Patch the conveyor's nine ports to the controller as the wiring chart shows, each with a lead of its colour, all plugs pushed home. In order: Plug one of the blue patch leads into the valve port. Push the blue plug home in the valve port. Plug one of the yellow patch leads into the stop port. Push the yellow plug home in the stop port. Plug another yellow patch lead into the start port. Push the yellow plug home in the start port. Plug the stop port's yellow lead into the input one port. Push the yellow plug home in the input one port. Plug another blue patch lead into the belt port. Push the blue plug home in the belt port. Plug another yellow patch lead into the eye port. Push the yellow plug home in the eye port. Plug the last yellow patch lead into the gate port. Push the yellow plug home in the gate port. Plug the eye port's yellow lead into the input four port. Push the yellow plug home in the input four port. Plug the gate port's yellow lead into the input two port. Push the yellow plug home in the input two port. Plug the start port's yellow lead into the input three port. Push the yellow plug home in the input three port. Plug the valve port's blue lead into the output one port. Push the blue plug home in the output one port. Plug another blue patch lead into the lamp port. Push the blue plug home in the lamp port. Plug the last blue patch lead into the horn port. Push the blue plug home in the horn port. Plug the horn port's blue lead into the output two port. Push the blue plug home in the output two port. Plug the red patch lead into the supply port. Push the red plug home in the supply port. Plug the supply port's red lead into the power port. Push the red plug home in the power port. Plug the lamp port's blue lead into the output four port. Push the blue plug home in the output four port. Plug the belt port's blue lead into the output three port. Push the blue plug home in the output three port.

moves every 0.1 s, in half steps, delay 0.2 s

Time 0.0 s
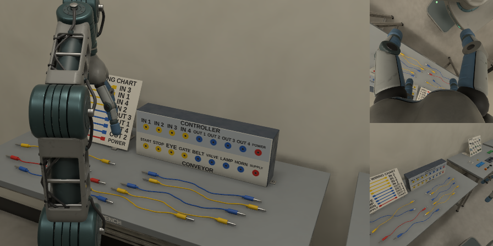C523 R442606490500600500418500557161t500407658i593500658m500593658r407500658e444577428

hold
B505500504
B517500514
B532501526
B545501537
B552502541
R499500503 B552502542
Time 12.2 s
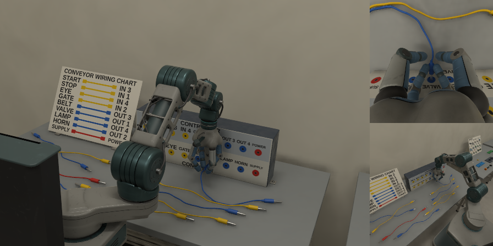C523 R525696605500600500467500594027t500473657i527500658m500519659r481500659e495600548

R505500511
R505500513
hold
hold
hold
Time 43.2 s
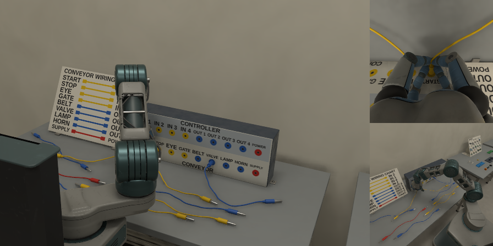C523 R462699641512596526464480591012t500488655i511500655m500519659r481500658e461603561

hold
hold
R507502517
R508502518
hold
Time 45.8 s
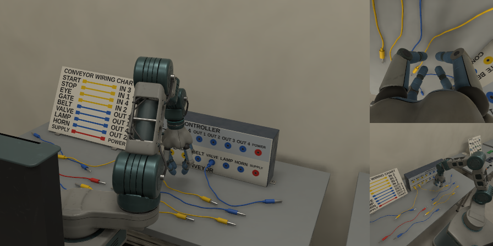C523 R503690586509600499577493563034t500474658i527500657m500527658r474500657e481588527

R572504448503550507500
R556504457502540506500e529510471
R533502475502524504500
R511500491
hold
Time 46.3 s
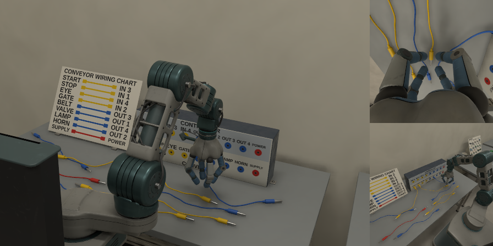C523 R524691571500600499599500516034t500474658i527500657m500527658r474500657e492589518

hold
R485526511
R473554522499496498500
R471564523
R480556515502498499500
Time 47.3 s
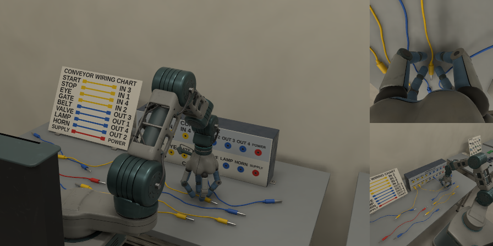C523 R520707574500600500599500514034t500474658i526500657m500527658r474500657e494595525

R501500502
Rm500493501r507500501
hold
Rm500493500r507500500
Rm500492499r507500499
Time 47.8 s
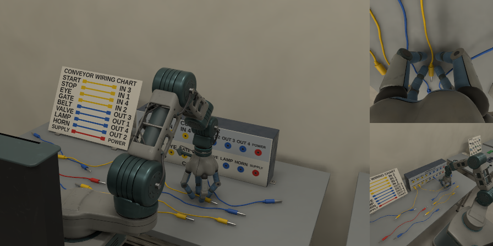C523 R520708574500600500599500514031t500474658i526500657m500524658r477500658e494595525

Rm500490498r509500498
Rm500490497r509500498
Rm500487496r511500497
Rm500485493r513500495
Rm500485493r515500493
hold
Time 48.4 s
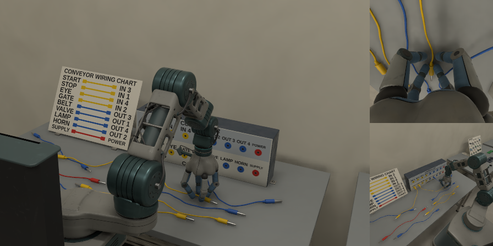C523 R520707574500600500599499514027t500474658i526500657m500519660r481500660e494595525

hold
R500496500
R500488500
R500476500
R499464498
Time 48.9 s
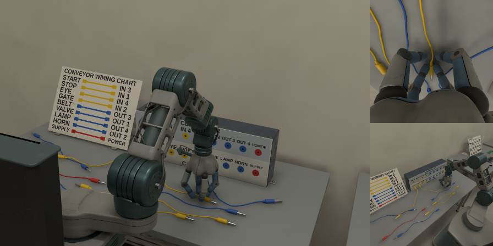C523 R520707574500600500599500514027t500474658i526500657m500519660r481500660e494595525

R500454500
R500452500
R500470500
R500490500
hold
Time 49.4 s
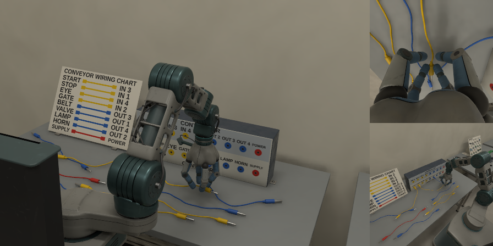C523 R520696574500600501599499514027t500474658i526500657m500519660r481500660e492591521

hold
hold
R474478520
R449460539500496500500
R437458546499484498500
R442466542498470501500
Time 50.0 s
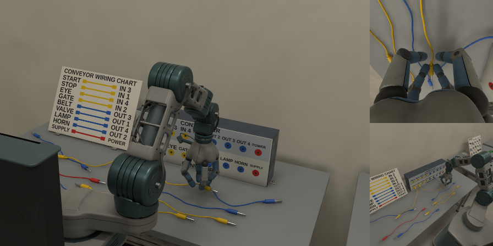C523 R518695575500600500599500514027t500474658i526500657m500519660r481500660e490590521

R442470544498456501500
R438472548500444500500
R426470555500432500500e473504524
R418468558500424500500
R415468562500420500500
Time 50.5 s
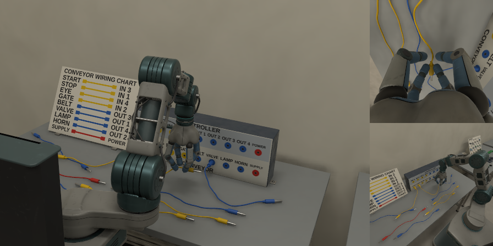C523 R502685587501600500590499544027t500474658i526500657m500519660r481500660e483587526

R414468564498420501500
R414468564498420501500
R413468562500420500500
R417470561500422500500
R423472560500428500500
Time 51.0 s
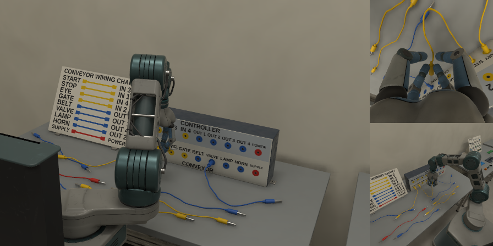C523 R480676604501600500538500592027t500474658i526500657m500519660r481500660e475588535

R438480559500436500500
R450490556500446500500
R468502557500462500500e481528553
R482512560500478500500e487534556
R496520554500490500500
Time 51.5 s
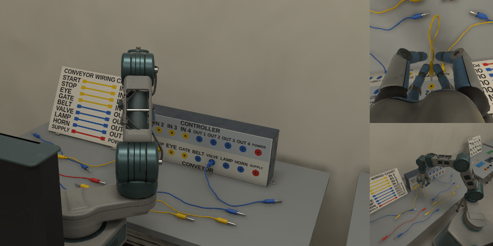C523 R461670619501600500476500597027t500474658i526500657m500519660r481500659e467591549

R508522544
R508516525
R503506507503500501500
hold
hold
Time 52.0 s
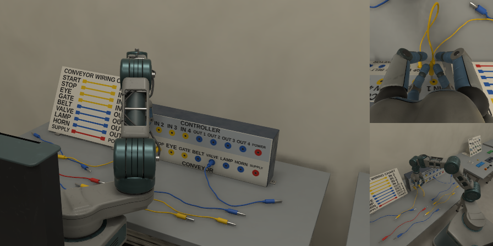C523 R460675632501600499466501594027t500474658i526500657m500519660r481500659e465598561

hold
R496502506
R491506510
R494506511
R500502511
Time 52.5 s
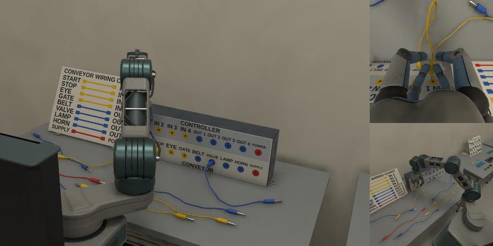C523 R460675632500600500466500594027t500474658i526500657m500519660r481500659e465598561

R506498510
R506500510
R504500509
R503500507
R504500509
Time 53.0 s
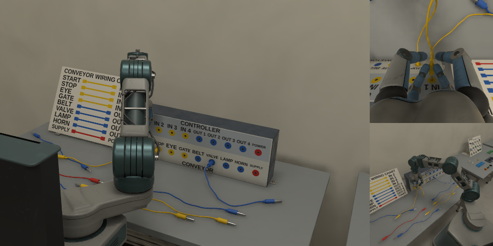C523 R460675635500600500466500594026t500474658i526500657m500519660r481500659e465600564

R505502511
R505500513
R509500516
hold
hold
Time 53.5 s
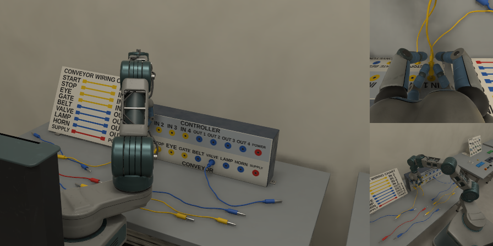C523 R461675638500600500466500594026t500474658i526500657m500519659r482500659e464601566

Rm500495497r504500497
hold
Rm500496497
Rm500498500r502500500
R501500502504500498500t500499500i501500500m500501501r500500501
R497506497517500493500t500496500i504500500m500503500r497500500
R495514493529502488500t500494500i506500500m500505500r495500500
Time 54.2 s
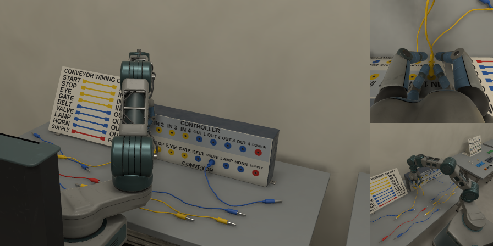C523 R461675638500600500466500594027t500474658i526500657m500520659r481500659e465602567

R497516493536502483500t500499500i502500500m500511498r488500499
R498510496534500483500t500502500i498500500m500510498r490500498
R501502497521500489500m500504499r495500499
Ri498500500m500499499r500500499
Rr502500500
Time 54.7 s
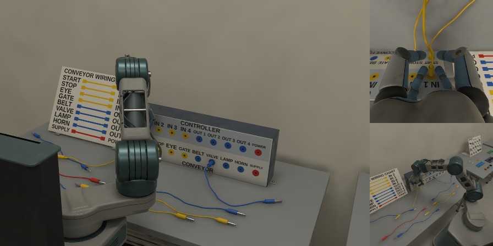C523 R461678638511597523465482592040t500471658i530500658m500529658r471500658e462596554

Rr502500500
Rt500507500i494500500m500494500r506500500
R497500499500498500500t500513500i488500500m500488500r513500500
R496500500i488500500m500488500r513500500
Ri495500500m500495500r506500500
